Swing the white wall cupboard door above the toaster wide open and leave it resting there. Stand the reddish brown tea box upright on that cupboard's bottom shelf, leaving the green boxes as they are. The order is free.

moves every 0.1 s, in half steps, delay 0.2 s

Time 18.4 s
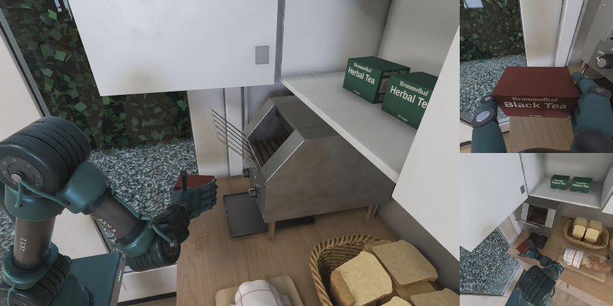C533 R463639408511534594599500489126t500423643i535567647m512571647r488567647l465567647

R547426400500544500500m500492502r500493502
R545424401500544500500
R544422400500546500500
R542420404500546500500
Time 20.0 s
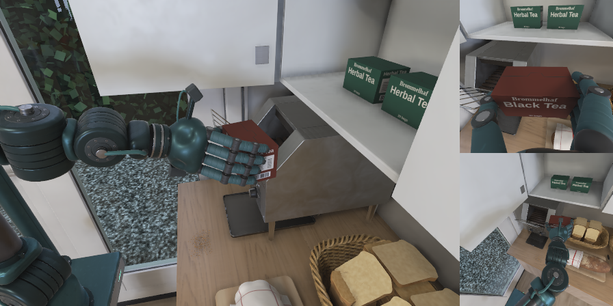C533 R502563356587534535537500407126t500423643i535567647m512569647r488567647l465567647

R589412552500516497500
R605438550500512497500
R615460543500508497500
R628492534
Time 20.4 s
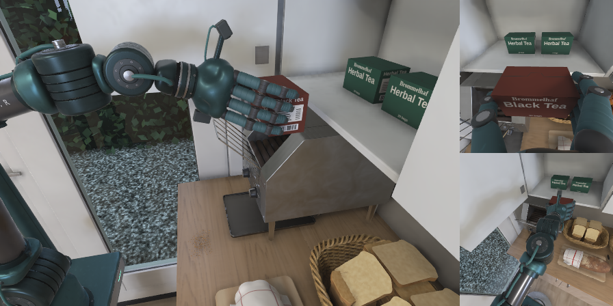C533 R518542365591534524525501403126t500423643i535567647m512569647r488567647l465567647

R627512527500502497500
R613522520
R589520515
R564518511
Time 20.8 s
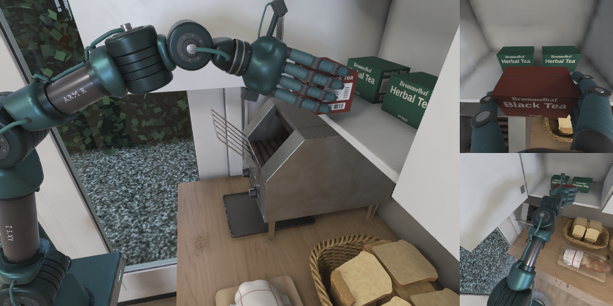C533 R542538373592534520521501402126t500423643i535567647m512569647r488567647l465567647

R545518507
R528516505
R520516503500500500500
R511510502
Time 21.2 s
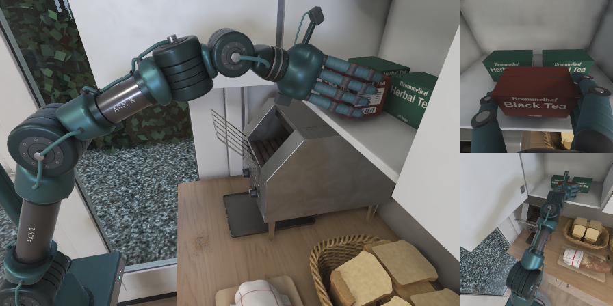C533 R556542375592533520521501402126t500423643i535567647m512569647r488567647l465567647

R506508501
hold
R500504500
hold
